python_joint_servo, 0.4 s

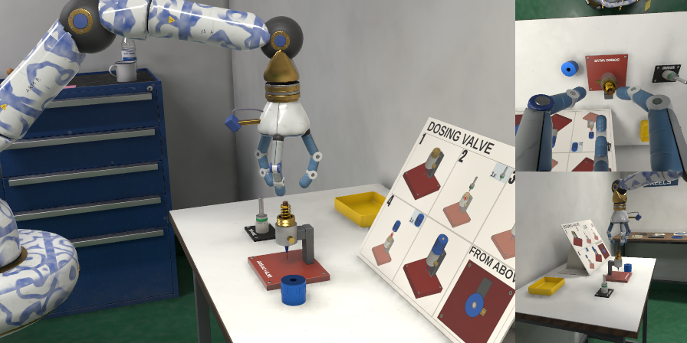R joints 11 38 -16 66 10 77 -78, 584 -191 1002, 0 0 -100, 61 79 0, 52, tips 0 -34 146, 29 17 146, -29 17 146. Torso joints 487. Camera 144 -1215 1351, 34 90 -28, 93 -36 -4
arm.servo_j([0.190, 0.670, -0.284, 1.144, 0.178, 1.352, -1.365])
arm.gripper.move(0.052)
arm.move_thumb(0.000, -0.034, 0.146)
arm.move_index(0.029, 0.017, 0.146)
arm.move_middle(-0.029, 0.017, 0.146)
torso.move(0.487)

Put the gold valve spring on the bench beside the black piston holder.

arm.servo_j([0.158, 0.679, -0.276, 1.183, 0.180, 1.306, -1.333])
arm.move_index(0.030, 0.017, 0.146)
